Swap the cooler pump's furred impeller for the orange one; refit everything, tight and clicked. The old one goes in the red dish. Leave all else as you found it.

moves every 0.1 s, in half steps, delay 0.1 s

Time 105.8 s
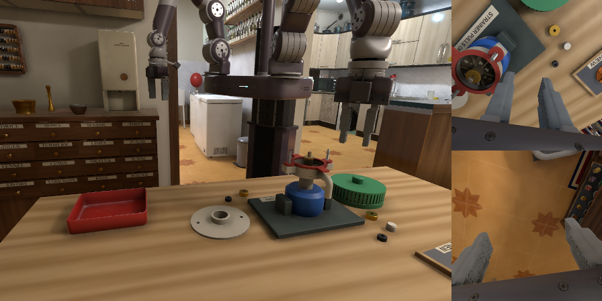C516 R426523520500600500569500428094e454403536 L565530376501600500582499443033e557424426

L421502529
L449508519
L473514512
hold
L498502502
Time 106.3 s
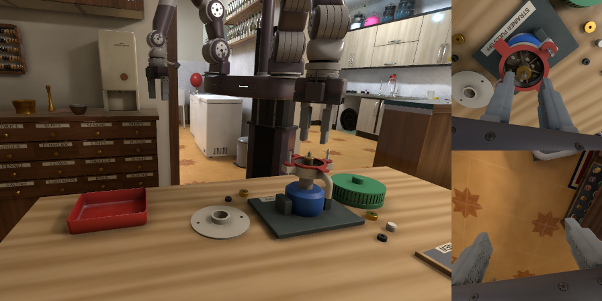C516 R426523520500600500569500428094e454403536 L546532382501600500582500443033e548422428

hold
hold
L500512502
L500526502
L500532504
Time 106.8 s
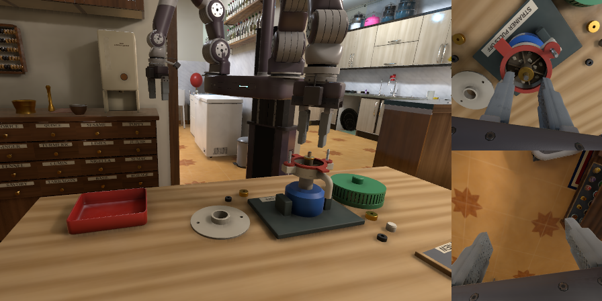C516 R426523520500600500569500428094e453403536 L545534382500600500582500443033e548423427

L500530502
L500524504
L500518502
hold
hold
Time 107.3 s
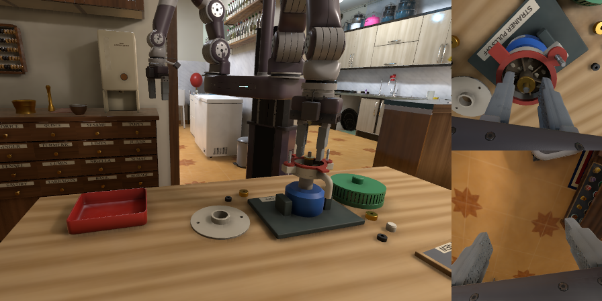C516 R426523520500600500569500428094e454403536 L545541382500600500582500443033e548428424

hold
L500498504498500500467
hold
hold
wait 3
L502482502
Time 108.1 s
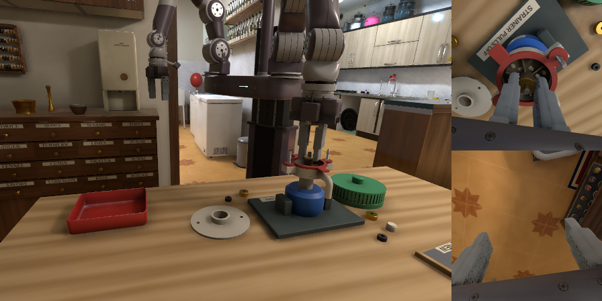C516 R426523519500600500569500428094e453403536 L545541382500600500582500443022e548428424

L502468502
L500458502
L506456502
L526462503502500500500
L550470501
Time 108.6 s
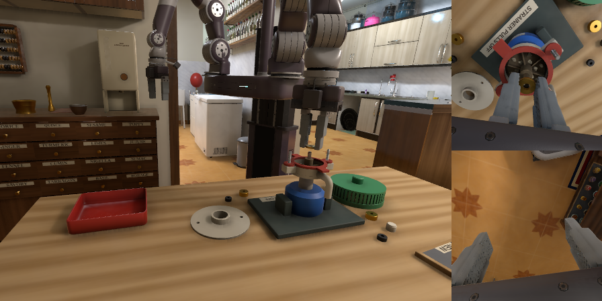C516 R426523520500600500569500428094e454403536 L545534382500600499582500443022e548423427

L578484500
L600494500
L614502500
L616506499
L612520502
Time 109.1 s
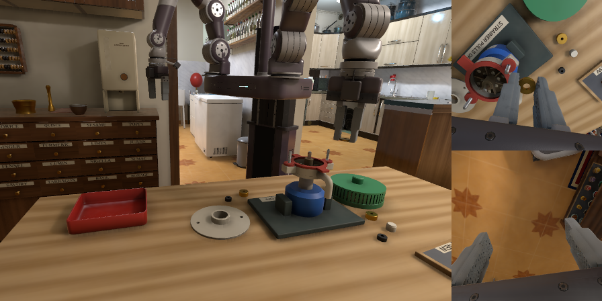C516 R426523520500600500569500428094e453403536 L566530382499600500582501443022e560422428

L606534500
L596556501
L580576499
L558594501
L540604502
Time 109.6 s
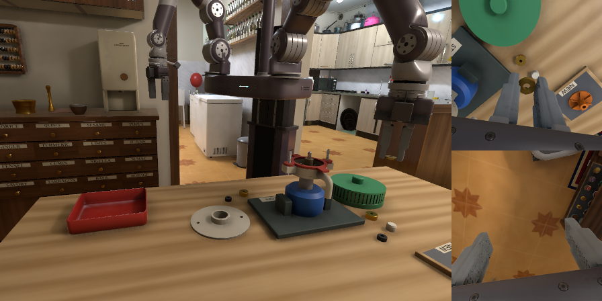C516 R426522520500600500569500428094e453403536 L592542381499600501582501443022e575433424

L520610503
L508610504
L500594502
L498574502
L498550502
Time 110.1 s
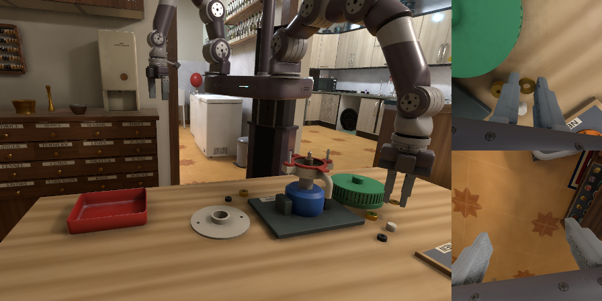C516 R426522519500600500569500428094e453403536 L598569381500600501582501443022e582455418

L498530502498500500500
L498512502
hold
hold
hold
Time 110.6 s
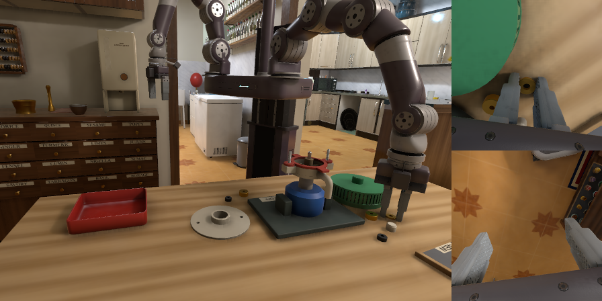C516 R426523520500600500569500428094e453403536 L598576381500600500582500443022e582461417

L498502502500500500512
hold
hold
hold
L498494502
L500480502
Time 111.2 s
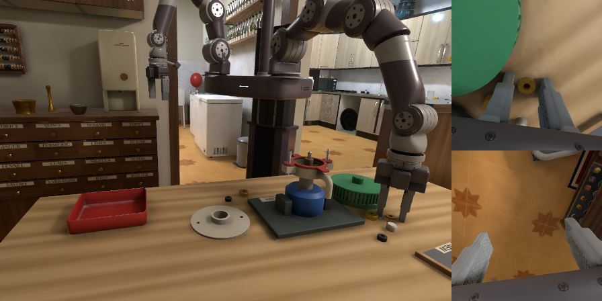C516 R426523520500600500569500428094e453403536 L598576381500600500582500443034e582461417

L500462502
L500448502
L498430504
L498412502
L500398502
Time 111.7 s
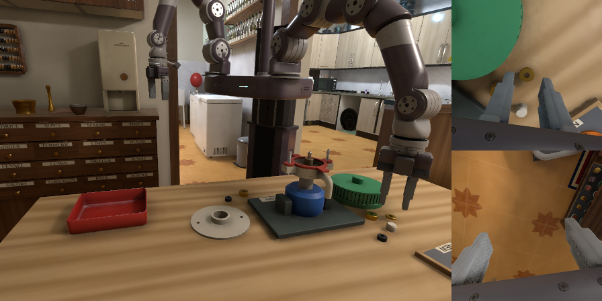C516 R426522520500600500569500428094e453403536 L598566381500600499582499443034e581452419

L500394502
L500394502
L500400502
L500414502
L500438502
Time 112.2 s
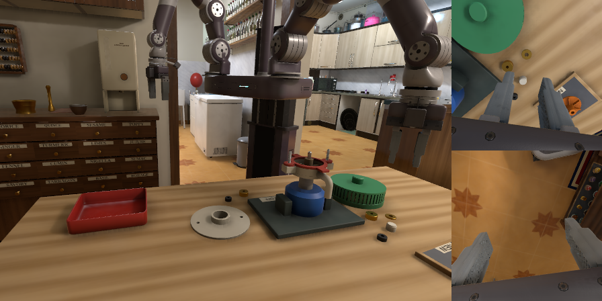C516 R426522520500600500569500428094e453403536 L598540381500600499582499443034e578432426

L500462502
hold
hold
L500498502
hold
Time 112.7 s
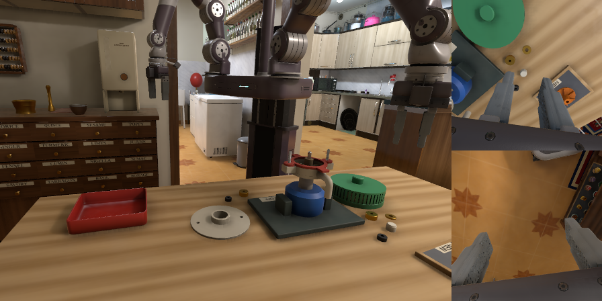C516 R426522520500600500569500428094e453403536 L598531381500600500582500443034e577427428

B496501500
B484503499
B468505498
B455508497
B448509497
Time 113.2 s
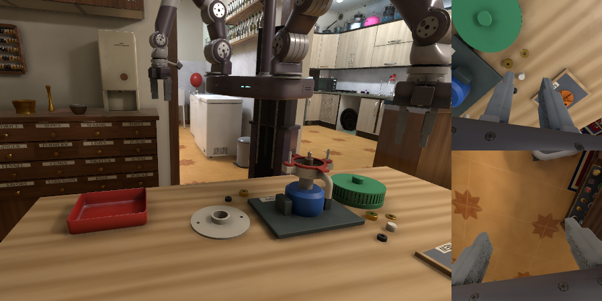C516 R430523522501600500569500428094e459403540 L602531384501600500582500442034e582427432

B449509497
B457507497
B472505498
B488502499
hold
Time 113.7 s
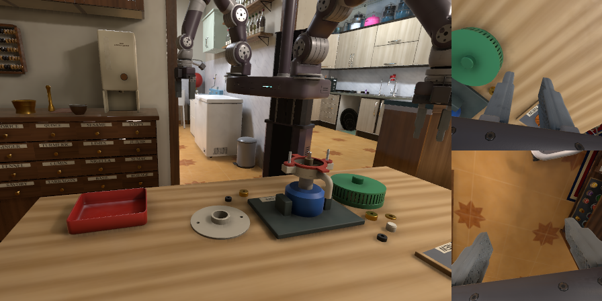C516 R452522539500600500569500427094e478403553 L622531398499600499581500442034e600427444

hold
hold
hold
hold
hold
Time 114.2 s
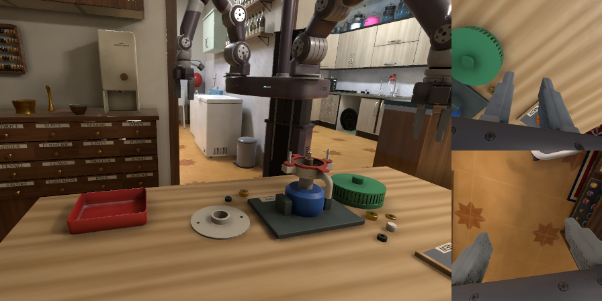C516 R450523537500600500568500427094e478403553 L621531397500600500581500442034e601427445

hold
hold
hold
hold
L498490502
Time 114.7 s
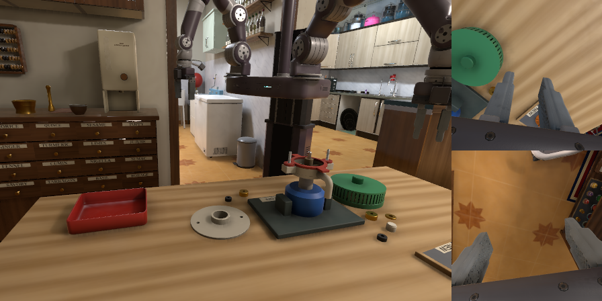C516 R451523538500600500568500427094e479403553 L621531397500600500581500442034e601427445

L490484501500500500496
L468486498500498500500
L443494494500496500500
L419498488500492500500
L401498485500488500500
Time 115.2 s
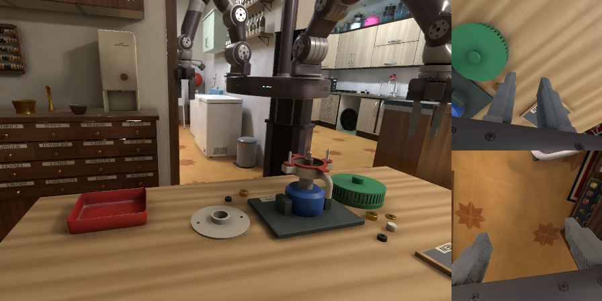C516 R451522538500600500568500427094e479403554 L615529396500600500582500443030e597425445

L393498484494486504500
L390496480487486509500
L390496480481486511500
L388496478477486512500
L388498478475484514500
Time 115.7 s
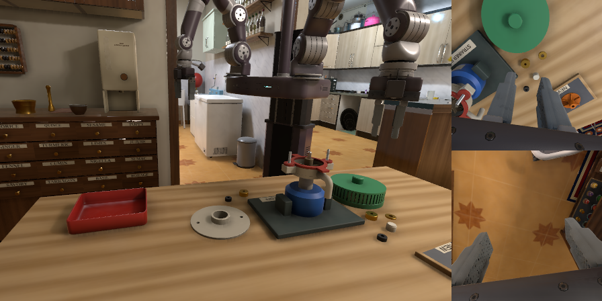C516 R451523538500600500568500427094e479403553 L588529391497600492588499453030e583422444

L390496478475484514500
L392494478475484512500
L392496478477486510500
L398496479480486507500
L413498482486486507500
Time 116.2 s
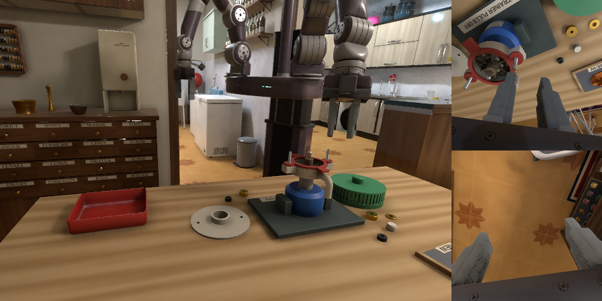C516 R451523538500600500568500427094e479403553 L559529385490595470594499466030e570421446

L439502488492488505500
L468510494496490502500
L488510499
L496504500
hold
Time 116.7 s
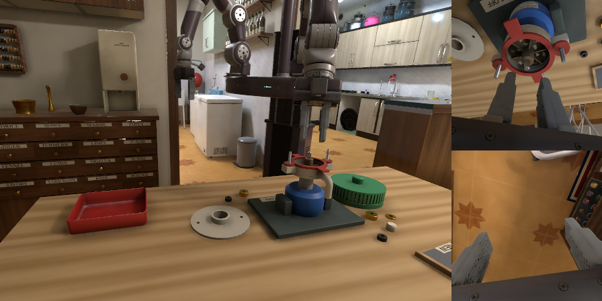C516 R451523538500600500568500427094e479403554 L545531382491593464597500475030e561423445

L500498502500500500500
L500498502
hold
L500500502
L500510502
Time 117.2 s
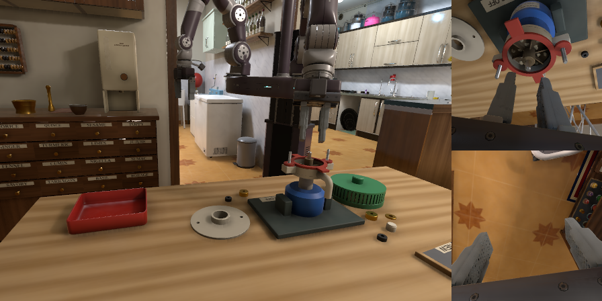C516 R451523538500600500568500427094e479403554 L545531382491593464597500475030e561423445

L500522502
L500534502
L500538500
L500534502
L500526502
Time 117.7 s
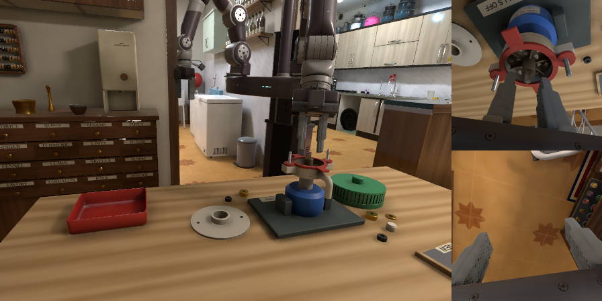C516 R451523538500600500568500427094e479403554 L545538382491593464597500475030e560428442

L500520502
L502516502
L502508502
hold
hold
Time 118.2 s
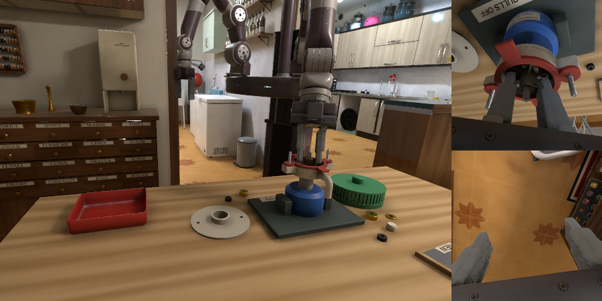C516 R451523538500600500568500427094e479403554 L545544382491593464597500475030e560432440

L500498502500500500471
hold
hold
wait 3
L500494502
L500490502
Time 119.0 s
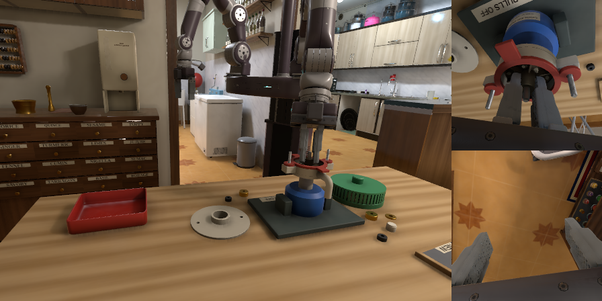C516 R451523538500600500568500427094e479403554 L545544382491593464597500475017e560432440

L500486502
L500480502
L500476502
L500470502
L500468502
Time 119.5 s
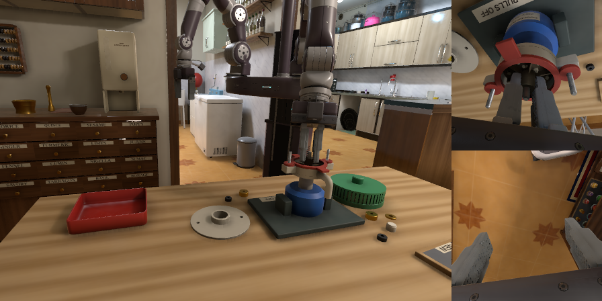C516 R451522537500600500568500427094e479403554 L545543381491593465597500475017e560431440

L500472504
L500474504
L500474502
L500460504
L500460506
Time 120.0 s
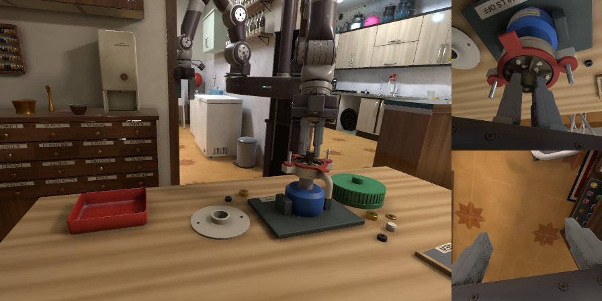C516 R451522537500600500568500427094e479403554 L545539381491593465597500475017e560429441

L500468506
L500474504
L500474504
L500474504
L500474506
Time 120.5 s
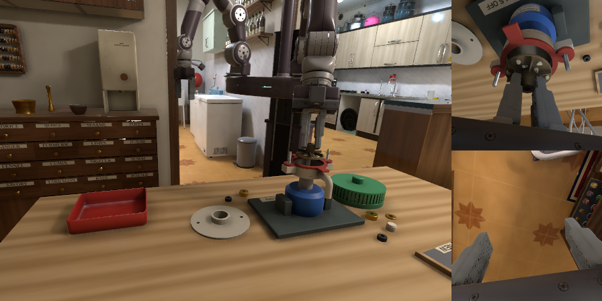C516 R451522537500600500568500427094e479403554 L545535381491593465597500475017e561426443

L500474506
L500474506
L500474504
L501480508
L502492506
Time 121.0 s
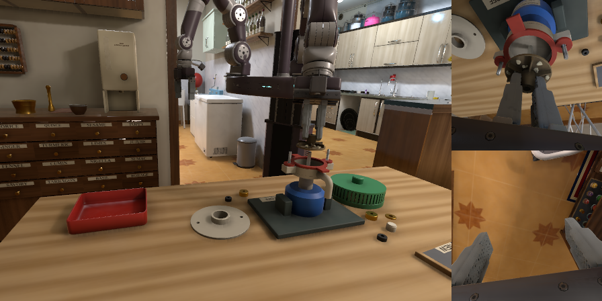C516 R451522538500600500568500427094e479403554 L544529382491592463597500475017e561422445

L502494502
hold
hold
hold
hold
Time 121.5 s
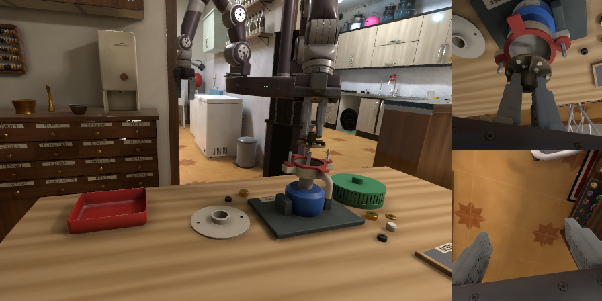C516 R451523538500600500568500427094e479403553 L545529382491593464597500475017e561422446

L500488504
L500482504
L500496500
hold
hold
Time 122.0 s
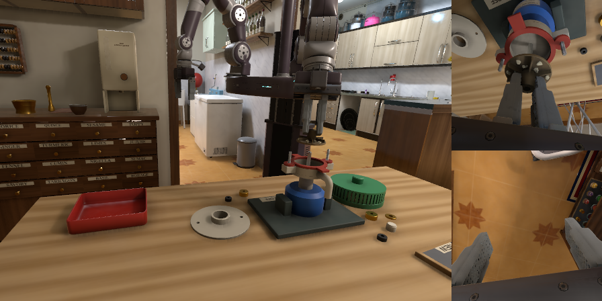C516 R451523538500600500568500427094e479403553 L544528382491593464597500475017e561421447

L500496502
B501500500
B508499500
B522498501
B537496501
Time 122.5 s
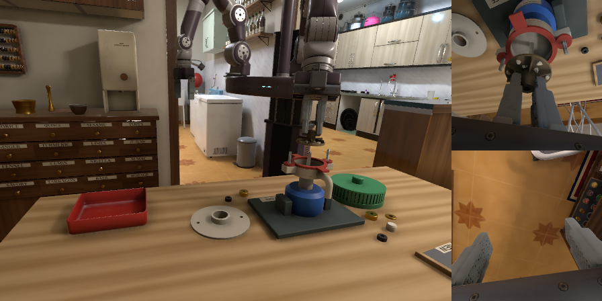C516 R450522537500600500568500427094e478403553 L544527381490593463597500475017e560421446

B547495501
B551495501
B547496501
L504496504 B537497501
B522498501
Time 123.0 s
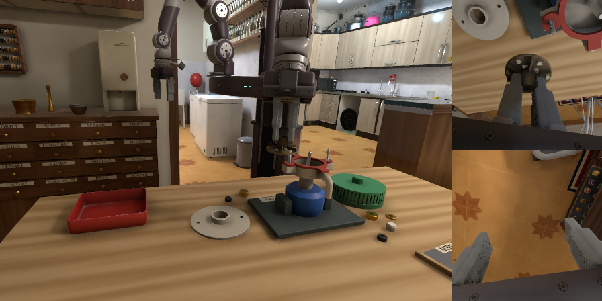C516 R429523521501600500569500427094e460403539 L523528365492593464597499475017e543421432

hold
hold
hold
hold
hold
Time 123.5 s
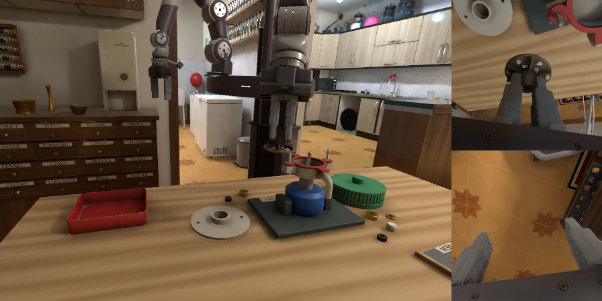C516 R429522520500600500569500427094e456403535 L523527364491593463597500476017e539421429

hold
hold
hold
hold
hold
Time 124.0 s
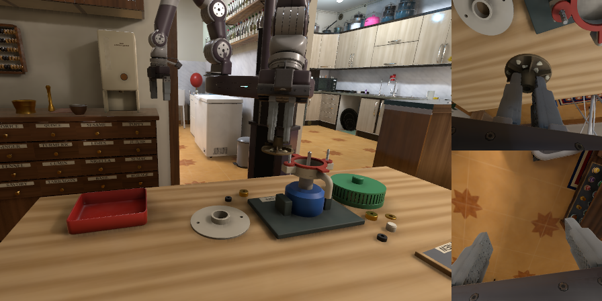C516 R428522519500600500569500428094e455403535 L522528364491593464597500476017e539421428

L496490502
L490484503
L474486506500502500500
L452492507500506500500
L425496511500510500500
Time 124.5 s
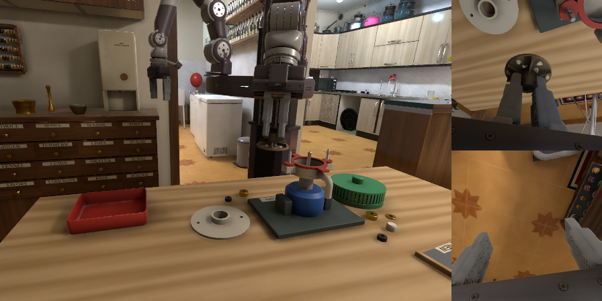C516 R428523519500600500569500428094e455403535 L518526364491593464597500475017e538420429

L403498512500512502500
L391500515500514502500
L389498515500516502500
L389498515500516500500
L389496513498518502500
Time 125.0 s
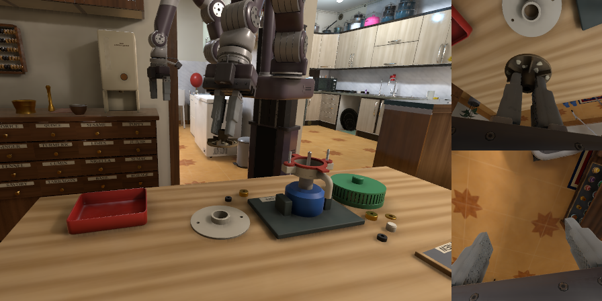C516 R427523519500600500569500428094e455403535 L492526367487593466593500463017e526423431

L389498513498518502500
L389498515500518502500
L389504515500518502500
L389510513500520502500
L393524513500520502500
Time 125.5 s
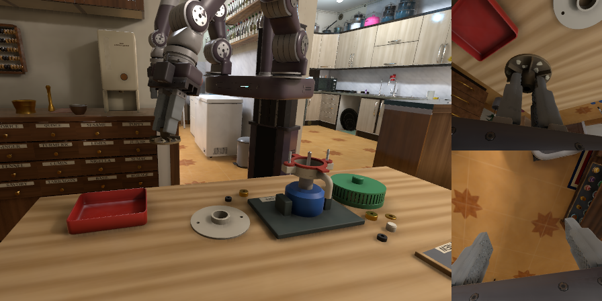C516 R428523519500600500569500428094e456403535 L463526370482593468586500449017e511430432

L399538513498518502500
L411558512498518502500
L424574509500518502500
L444590508500518502500
L460600507498516502500
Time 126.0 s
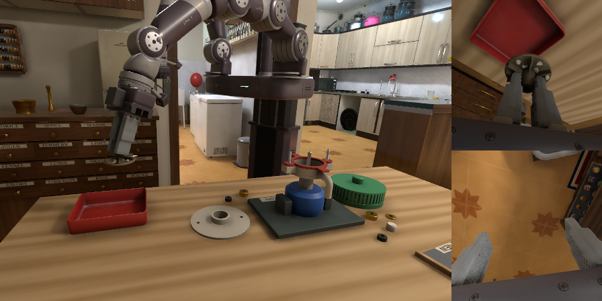C516 R427523519500600500569500428094e456403535 L440541373477593472577500436017e498450431

L476604504498516502500
L490602503500514502500
L498588502500510502500
L502568500498506502500
L502544500498504502500
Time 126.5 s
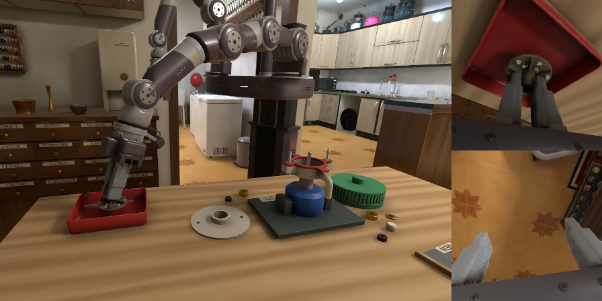C516 R427523519500600500569500427094e456403535 L435566374474593475569500428017e495476430

L504526500
L504510500
hold
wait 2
L502498500
hold
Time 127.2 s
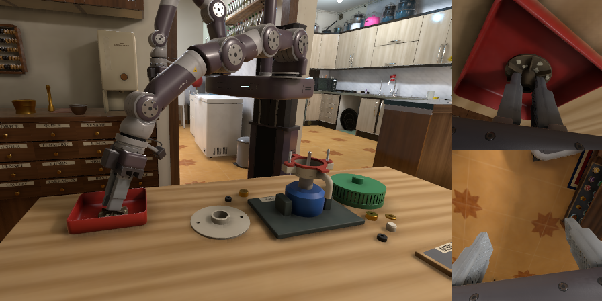C516 R428523519500600500569500428094e456403535 L435570374472593474568500427017e496484430

hold
hold
L502498502500500500512
hold
hold
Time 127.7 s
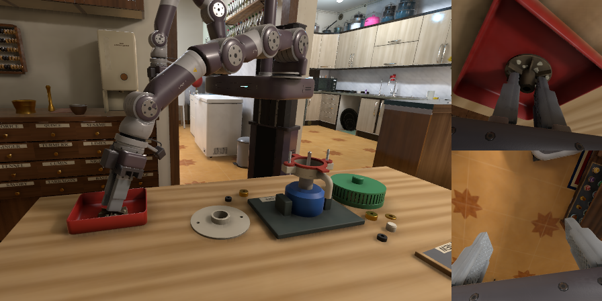C516 R428523519500600500569500428094e456403535 L435571374473593474568500427029e496485430

hold
hold
L504486504
L504468504
L504438502500496500500
L508414501500490500500
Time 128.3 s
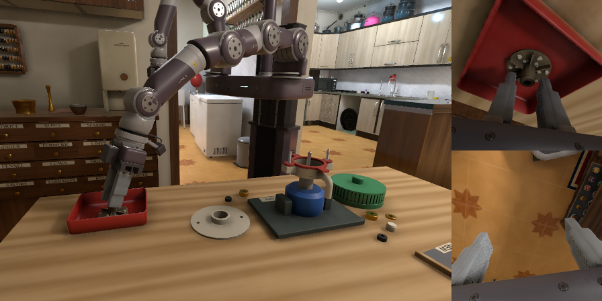C516 R427523519500600500569500428094e456403535 L435567374473593474568500427029e495480430

L518394497500488500500
L530388496502486498500
L548392491502486498500
L567404488502484498500
L585422484504484498500
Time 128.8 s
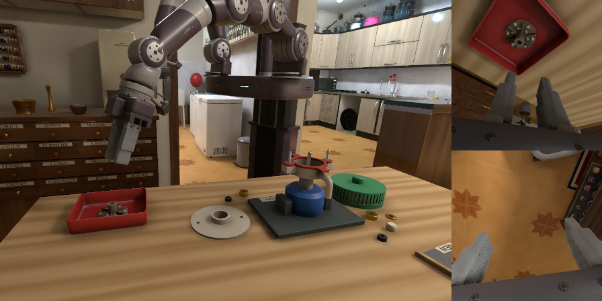C516 R427523519500600500569500428094e456403535 L442540372476593471576500435029e498454430

L601440481504484496500
L611462479504482496500
L617478476504482498500
L619488476504482498500
L619494476504480496500
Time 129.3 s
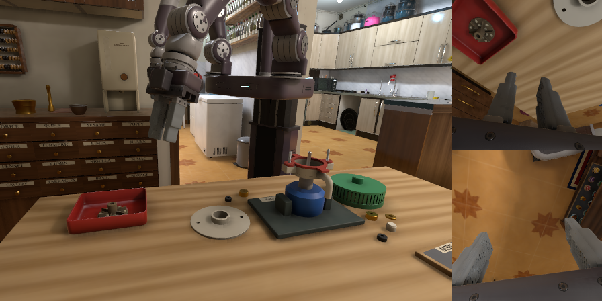C516 R428523519500600500569500428094e456403535 L469529366481594471585501448029e511435429

L619498478504480496500
L621500478504480498500
L621500478504480498500
L619498476502480498500
L619500476502480496500
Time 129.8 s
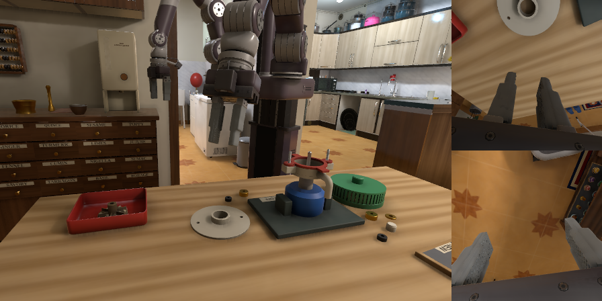C516 R428523519500600500569500428094e455403535 L499529360488595471593501463029e526429426

L619500478504480498500
L619498478504480498500
L619498478502480498500
L619498476500480498500
L619498476500480498500
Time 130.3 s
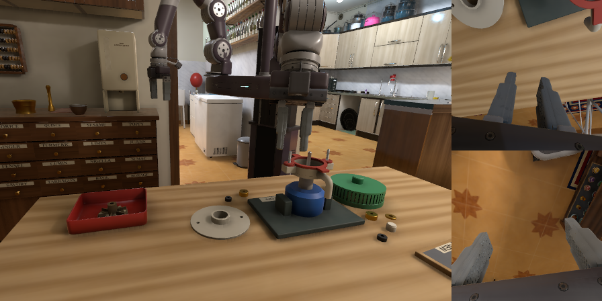C516 R428523519500600500569500428094e455403535 L529529354494596471598501480029e541427422

L619498476500478498500
L619498478500478498500
L619498478500480498500
L619498476498480498500
L619498478500480500500
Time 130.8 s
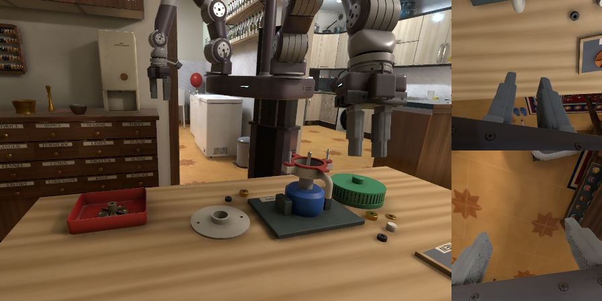C516 R428523519500600500569500428094e455403535 L560529348499596471600500498029e555430419

L617498478500480500500
L619500476500482498500
L617506478498482498500
L613520481498482498500
L607536481498482498500
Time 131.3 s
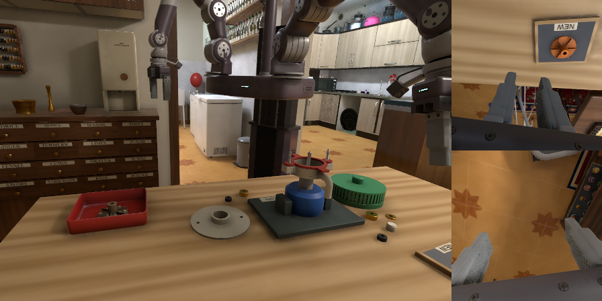C516 R428523519500600500569500428094e455403535 L590530341504596471599501515029e571438416

L593560484500482498500
L575582487500484498500
L552598491498484498500
L532602494498486498500
L516588499498486498500
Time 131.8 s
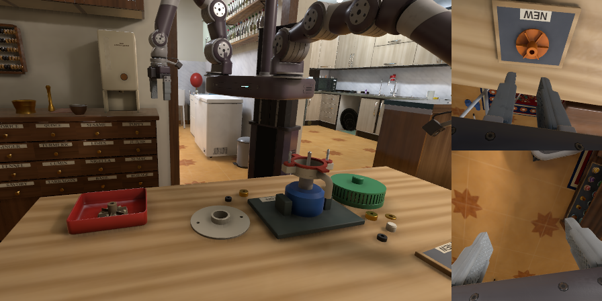C516 R428522519500600500569500428094e455403535 L609550337508596473596500529029e581460411

L504564502498486498500
L500534502498490498500
hold
hold
hold
